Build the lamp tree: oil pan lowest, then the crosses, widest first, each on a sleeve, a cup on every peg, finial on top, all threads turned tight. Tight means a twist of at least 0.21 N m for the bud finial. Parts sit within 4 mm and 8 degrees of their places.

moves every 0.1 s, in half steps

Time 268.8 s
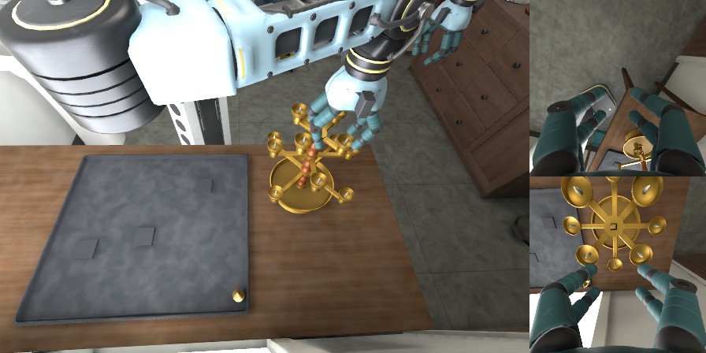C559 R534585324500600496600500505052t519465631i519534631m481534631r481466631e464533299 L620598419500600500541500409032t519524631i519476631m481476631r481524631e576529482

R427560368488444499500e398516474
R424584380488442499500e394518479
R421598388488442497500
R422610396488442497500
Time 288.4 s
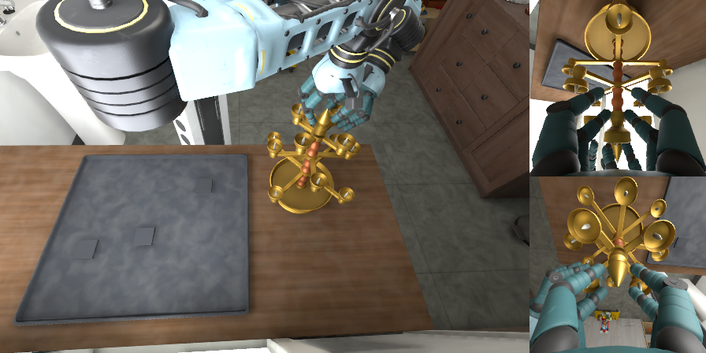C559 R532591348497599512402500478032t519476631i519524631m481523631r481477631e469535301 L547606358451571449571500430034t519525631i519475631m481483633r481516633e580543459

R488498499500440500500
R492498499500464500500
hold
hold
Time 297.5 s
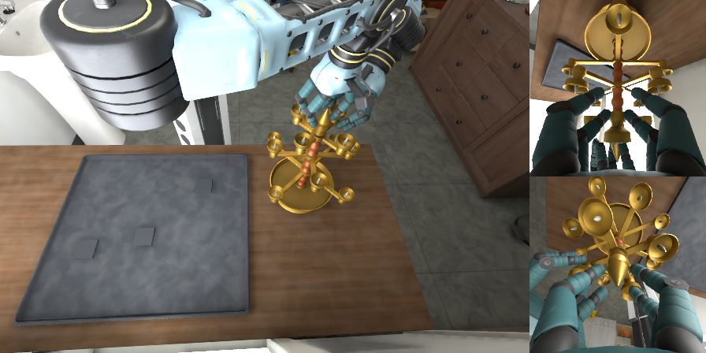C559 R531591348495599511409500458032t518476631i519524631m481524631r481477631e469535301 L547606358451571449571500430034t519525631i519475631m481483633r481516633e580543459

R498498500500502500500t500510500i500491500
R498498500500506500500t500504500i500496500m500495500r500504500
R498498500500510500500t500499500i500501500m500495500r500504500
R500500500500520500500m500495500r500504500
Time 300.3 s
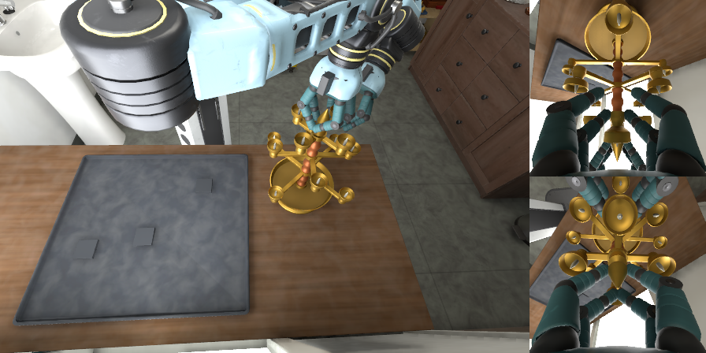C559 R530591341491599491568500427018t518483630i519517630m481504626r481495626e471536302 L547606358451571449571500430034t519525631i519475631m481483633r481516633e580543459

R488496519500652500500
R491496521500650500500
R495496522500648500500
R500496518502632500500
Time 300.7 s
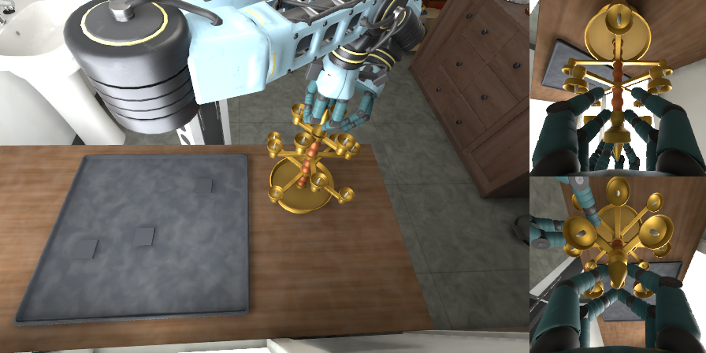C559 R529591344488599500492499400018t518483630i519517630m481504626r481495626e471537302 L547606358451571449571500430034t519525631i519475631m481483633r481516633e580543459

R502496516500612498500
R501496512500584498500
R501496508500560498500e494498497
R499496506500536500500
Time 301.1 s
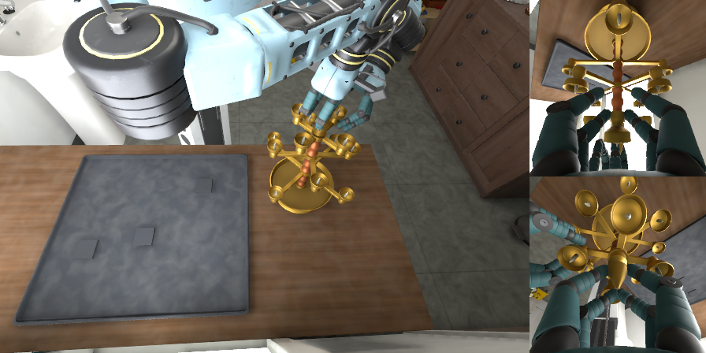C559 R530591346490599507443500418018t518483630i519517630m481504626r481495626e470538302 L547606358451571449571500430034t519525631i519475631m481483633r481516633e580543459

hold
hold
hold
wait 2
R496494502500498498500t500515494i499476489m500484491r500516491
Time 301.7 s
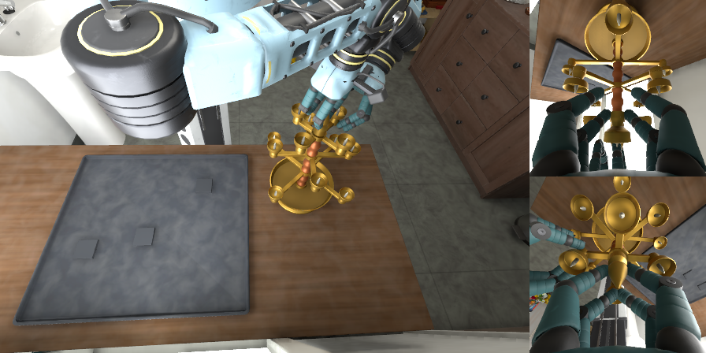C559 R530591347490599508436499423018t518483630i519517630m481504626r481495626e470538302 L547606358451571449571500430034t519525631i519475631m481483633r481516633e580543459

R496494502500496498500t499500500i500499500m500499500r500499500
R494494499500492498500t500498500i500502500m500502500r500498500
R494496499500484500500t500496500i500504500m500504500r500496500
R492496497500462500500m500504500r500497500
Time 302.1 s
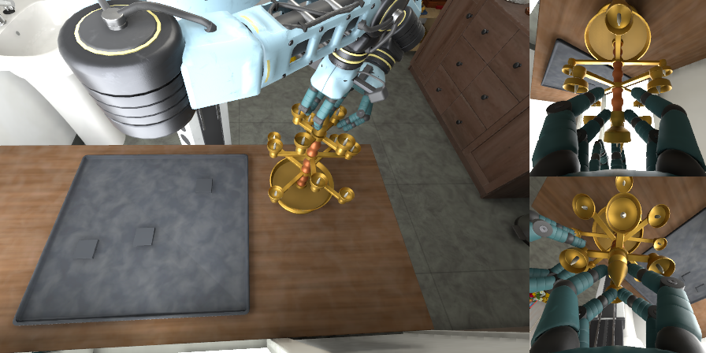C559 R530591347490599507439500420025t518480630i519521631m481507627r481492627e470538302 L547606358451571449571500430034t519525631i519475631m481483633r481516633e580543459

R493498493500436500500
R494500487500402500500m500507501r500494501
R494500481500376500500i500501500m500510502r500491502
R496500479500358500500t501499501m500510503r500491503e508490503
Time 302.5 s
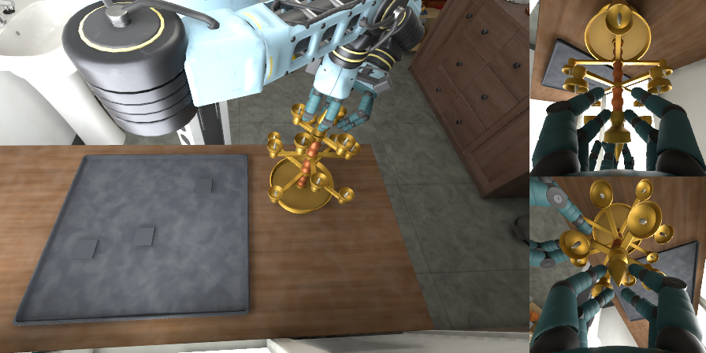C559 R529591345488599503472500404028t518478630i519522631m481512627r481487627e471538302 L547606358451571449572500430034t519525631i519475631m481483633r481516633e580543459

R501498478500350500500m500508503r500492503e504488500
R504498480500346500500i500501500m500506502r500494502e504484500
R508498481500344500500t500499500e502488500
R512500483500344500500e502486500
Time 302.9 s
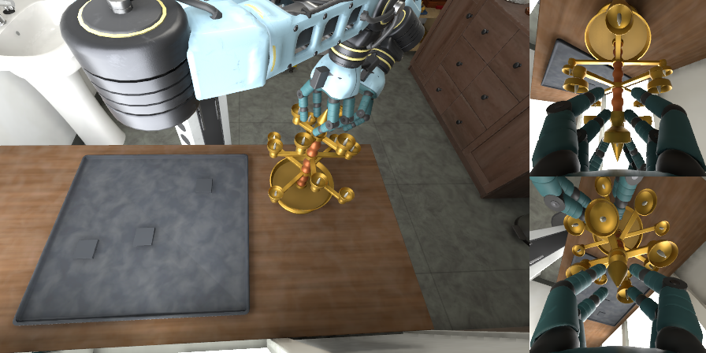C559 R530591341490599493560500420030t519477631i519523631m481522631r481478630e471535302 L547606358451571449571500430034t519525631i519475631m481483633r481516633e580543459

R514500488500344500500
R517498492500344500500
R519498496500344500500m500501500
R518498502498344500500e494492497
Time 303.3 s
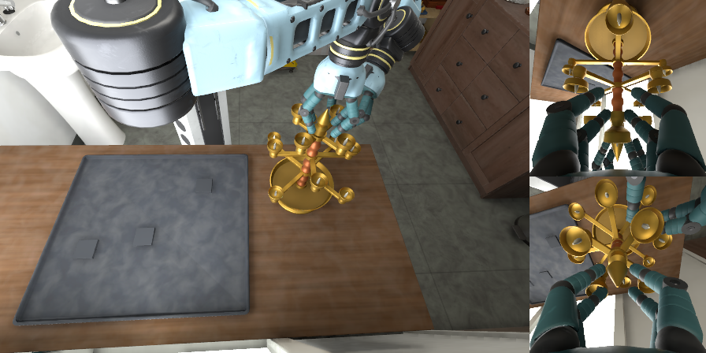C559 R533591340499599488600500494031t519476631i519523631m481523631r481477631e471534302 L547606358451571449572500430034t519525631i519475631m481483633r481516633e580543459

R517500506498344498500e489494495
R517498510500344498500e489496495
R514500514500344500500e491496495
R510500517500344500500
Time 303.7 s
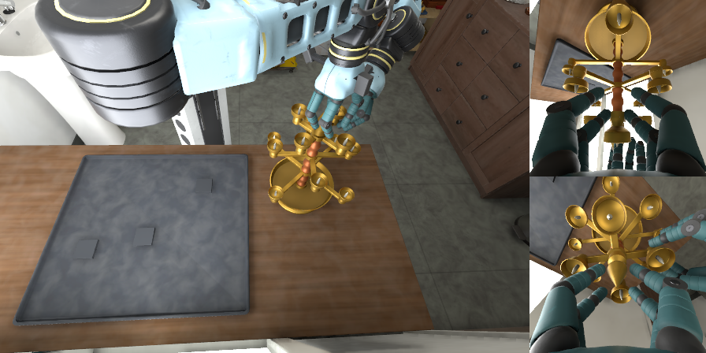C559 R536591341509599492569500572031t519476631i519523631m481524631r481477631e469533301 L547606358451571449571500430034t519525631i519475631m481483633r481516633e580543459

R506498519500344500500
R502498520500344498500
R497498522500344498500
R493500521500344498500e494500497
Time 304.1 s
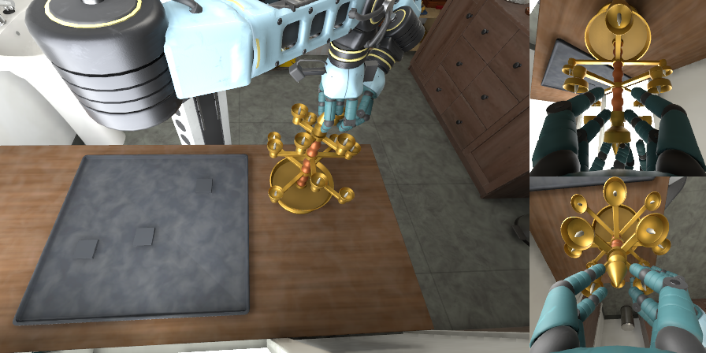C559 R537591344512599501490500600031t519476631i519523631m481524631r481477631e468534301 L547606358451571449571500430034t519525631i519475631m481483633r481516633e580543459

R489500521500344500500
R484500516500344500500
R480500516500344500500
R478498511500344498500
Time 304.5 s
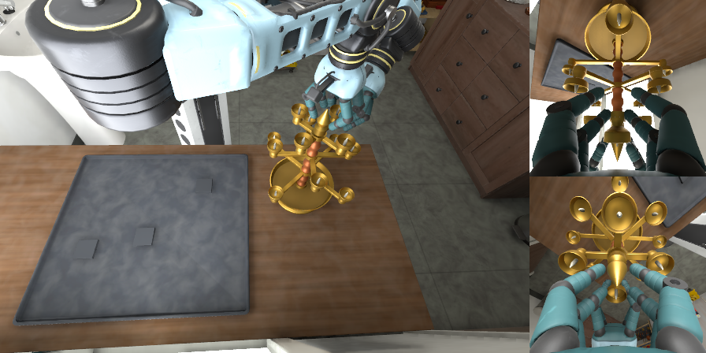C559 R536591348506599510418500557031t519476631i519523631m481524631r481477631e468534301 L547606358451571449571500430034t519525631i519475631m481483633r481516633e580543459

R477498507500348498500e508498503
R477498503500364498500
R480498500500386500500
R486498498500416500500
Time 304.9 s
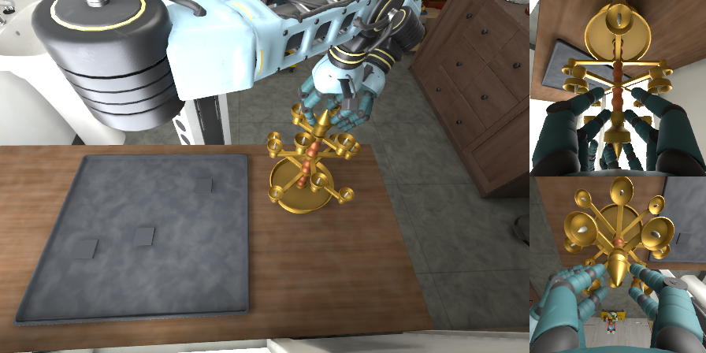C559 R532591348498599512401500484031t519476631i519523631m481524631r481477631e468534301 L547606358451571449572500430034t519525631i519475631m481483633r481516633e580543459

R490500499500440500500
R492500499500466500500
hold
R496500500500494500500
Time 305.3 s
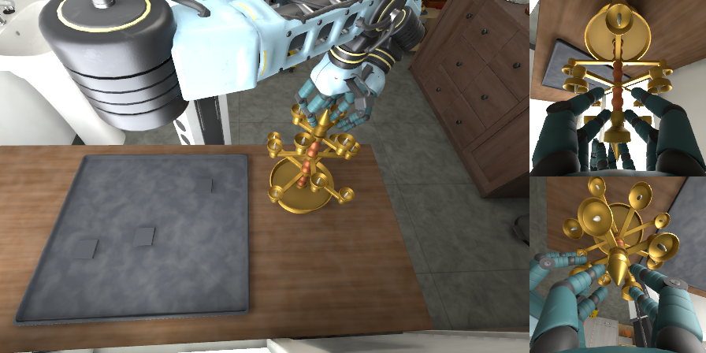C559 R531591348495599511409500459031t519476631i519523631m481524631r481477631e469534301 L547606358451571449571500430034t519525631i519475631m481483633r481516633e580543459

hold
hold
hold
Rt500505500i500496500m500495500r500504500
R498498500500502500500m500491500
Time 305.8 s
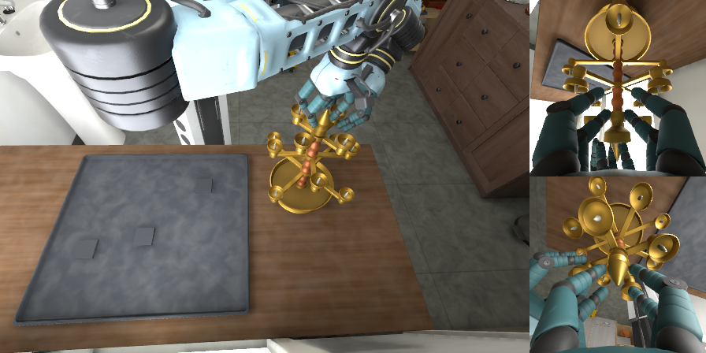C559 R531591348495599511409500458027t519479631i519522631m481521631r481479631e469535301 L547606358451571449571500430034t519525631i519475631m481483633r481516633e580543459

R498498500500506500500t500505500m500496500
R498498500500510500500t500499500i500496500m500496500r500504500
R500500500500520500500t500499500i500501500m500497500
R502500500500534500500r500504500
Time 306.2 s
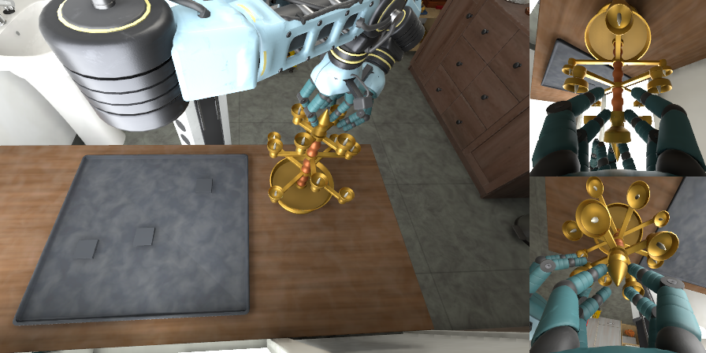C559 R531591348495599511407500463025t519479631i519520631m481516631r481482631e469535301 L547606358451571449571500430034t519525631i519475631m481483633r481516633e580543459

R506500503500558500500t500506498i500491498m500493498r500507498
R510500501500582500500t500518493i500473489m500477489r500523489e494498497
R512498499500610498500t500528486i500460476m500465476r500535477e494492497
R514498498500630498500t500529484i500458472m500468475r500532476
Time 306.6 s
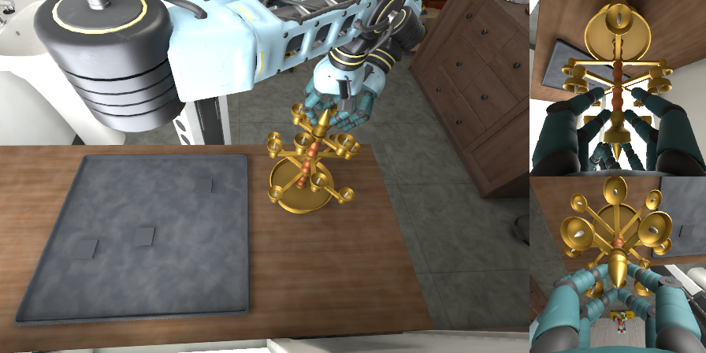C559 R533591348500599512400500502019t518482630i519517630m481505626r481494626e468535301 L547606358451571449571500430034t519525631i519475631m481483633r481516633e580543459

R517496494500642500500t500529484m500471478r500529479
R515496490500648500500i500459472
R512496485500650500500
R508496483500652500500e500492500
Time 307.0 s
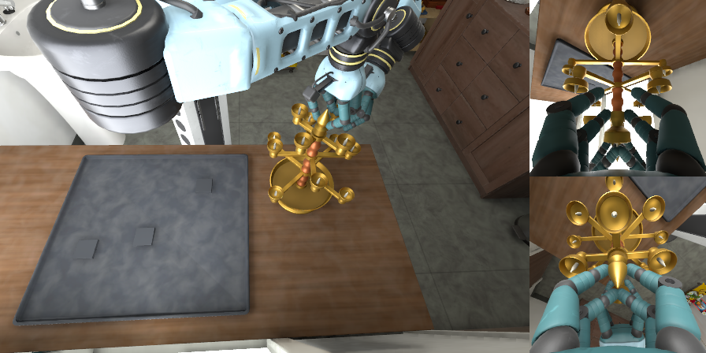C559 R537591347509599508440500580018t518483630i519517630m481504626r481495626e467534300 L547606358451571449571500430034t519525631i519475631m481483633r481516633e580543459

R504496480498652500500
R500496480498652500500
R496496479498650500500
R492496479500650500500
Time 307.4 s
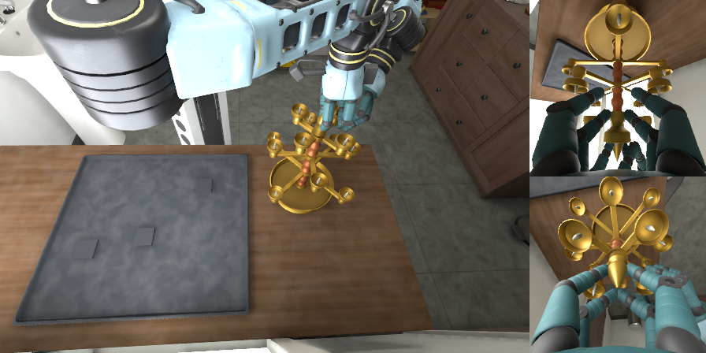C559 R538592343512599498519500598018t518483630i519517630m481504626r481495626e468534301 L547606358451571449571500430034t519525631i519475631m481483633r481516633e580543459

R488496480500652498500e511494505
R484496484500652500500
R479496487498652500500
R477496489500652500500
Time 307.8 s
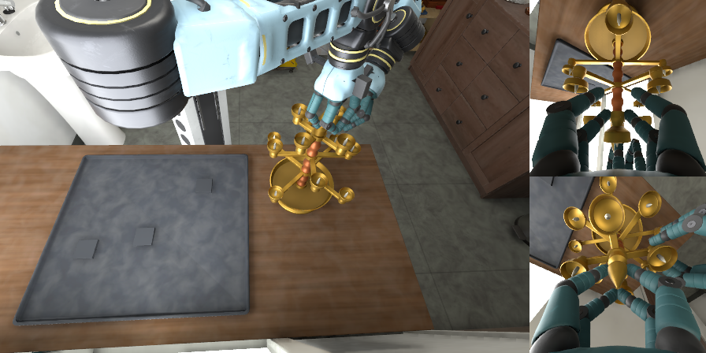C559 R536592340506599490586500552018t518483630i519517630m481504626r481495626e469533301 L547606358451571449571500430034t519525631i519475631m481483633r481516633e580543459

R476496495500652500500
R476496499500652500500e511502505
R475496503500652502500
R477496507500650502500
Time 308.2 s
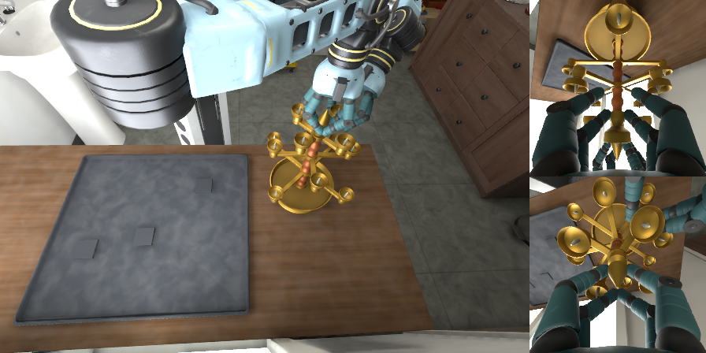C559 R532592340497599488596500471018t518483630i519517630m481504626r481495626e471534302 L547606358451571449571500430034t519525631i519475631m481483633r481516633e580543459

R478496511500650500500
R480496516500652500500e504510502
R484496518500652500500e500506500
R487496521500652500500e500504500
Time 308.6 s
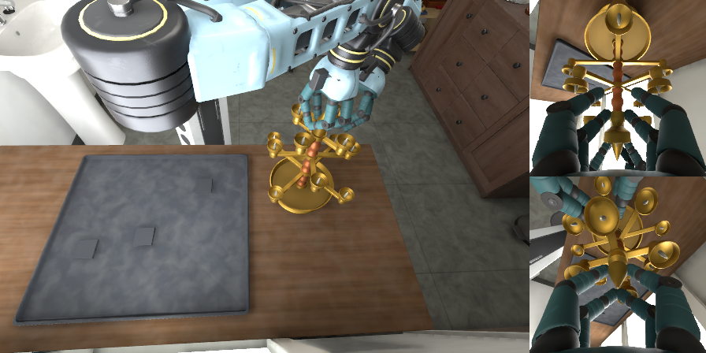C559 R529592342490599494552500414018t518483630i519517630m481504626r481495626e471536302 L547606358451571449571500430034t519525631i519475631m481483633r481516633e580543459

R493496521500652500500
R497496522500648500500
R500496520502632500500
R502496516502612498500t500528485i500458471
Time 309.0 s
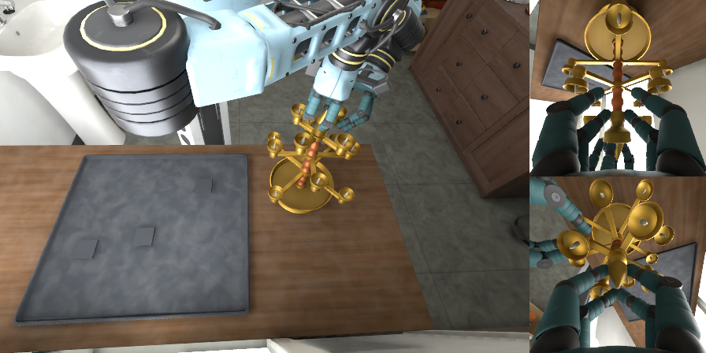C559 R529592345488599504466500406018t518483630i519517630m481504626r481495626e471537302 L547606358451571449571500430034t519525631i519475631m481483633r481516633e580543459

R503496512500584498500
R501496508500560500500
R499496506500536500500
hold
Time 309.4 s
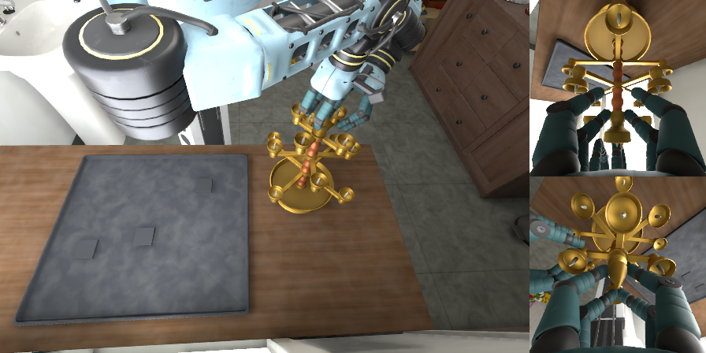C559 R530592347490599507437500422018t518483630i519517630m481504626r481495626e470539302 L547606358451571449571500430034t519525631i519475631m481483633r481516633e580543459

hold
hold
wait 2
R496494502500498498500t500515494i500476489m500484491r500516491
R496494502500496498500t500499500i500501500m500499500r500499500
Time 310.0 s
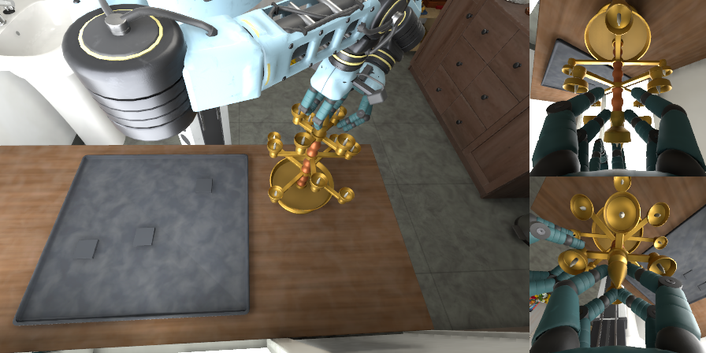C559 R530592347490599508436500423019t518482630i519517631m481505627r481494627e470539302 L547606358451571449571500430034t519525631i519475631m481483633r481516633e580543459

R496494500500492498500t500498500i500502500m500502500r500498500
R496496500500484500500t500496500i500504500m500504500r500496500
R495496495500462500500t500497500m500504500r500497500e502494500
R493498491500436500500m500503500
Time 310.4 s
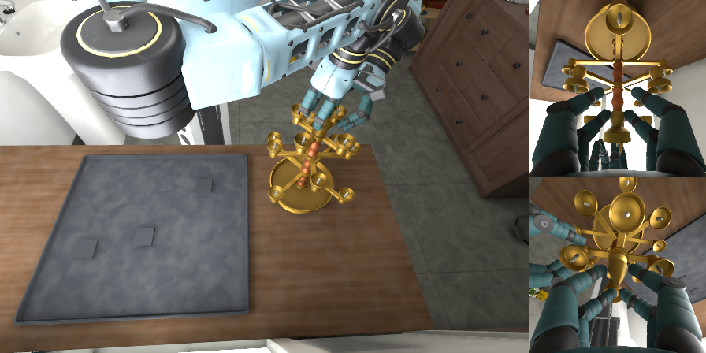C559 R529591346490599507447500415027t518478630i519522631m481509627r481490627e470538302 L547606358451571449572500430034t519525631i519475631m481483633r481516633e580543459

R492500487500402500500t500501500
R492500483500374500500t500501500i500501500m500508502r500492502e508490503
R496500479500356500500t500499501m500511503r500490503e508490503
R501498478500348500500i500501500m500511503r500490503e508486503
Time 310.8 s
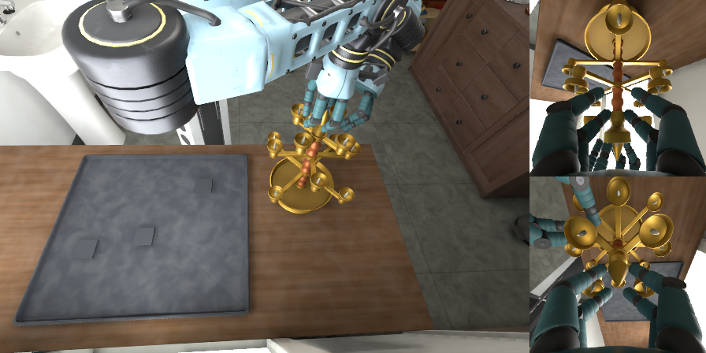C559 R529591344488599500501500400028t518478630i519522631m481515629r481485629e471537302 L547606358451571449571500430034t519525631i519475631m481483633r481516633e580543459

R505498478500344500500i500501500r500493502e502490500
R508498481500342500500t500499500m500505501r500495501e502488500
R512500485500342500500m500503501r500497501e502488500
R516500488500342500500
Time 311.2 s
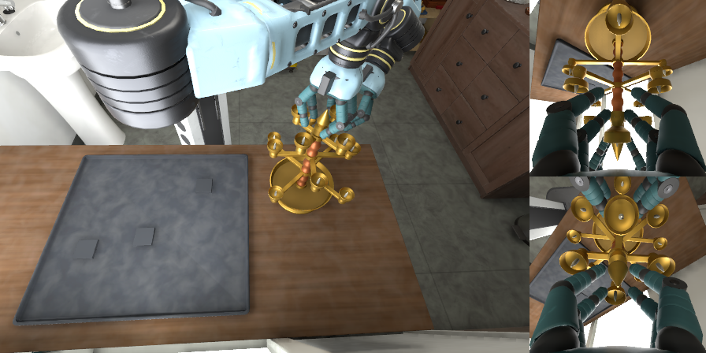C559 R531591340493599490584500445030t518477631i519523631m481523631r481477631e471535302 L547606358451571449572500430034t519525631i519475631m481483633r481516633e580543459

R517498492500342500500
R519498496500342500500
R518498502500342498500e489494495
R519500506500344498500e491490495
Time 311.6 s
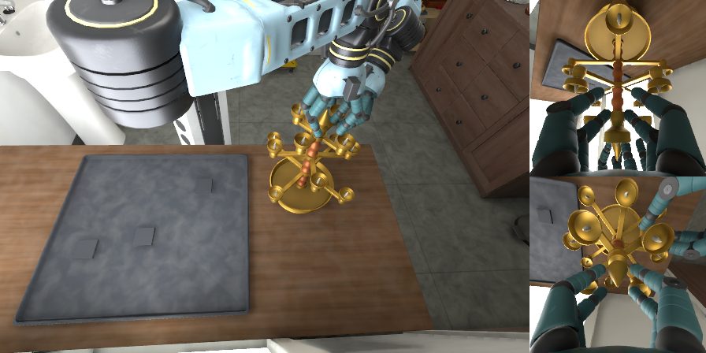C559 R534591340503599489596500529031t518477631i519523631m481524631r481477631e470534302 L547606358451571449571500430034t519525631i519475631m481483633r481516633e580543459

R517500510500344498500
R514500514498342498500
R510498517498342498500
R506498521498342500500
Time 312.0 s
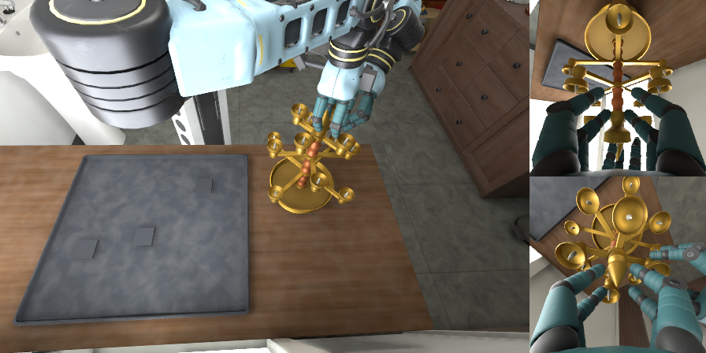C559 R537591342511599494549500587031t518477631i519523631m481524631r481477631e468533301 L547606358451571449571500430034t519525631i519475631m481483633r481516633e580543459

R501498522500342500500e494500497
R497498522500342500500e494500497
R491498521500342500500e494502497
R487500521500346498500e500500500
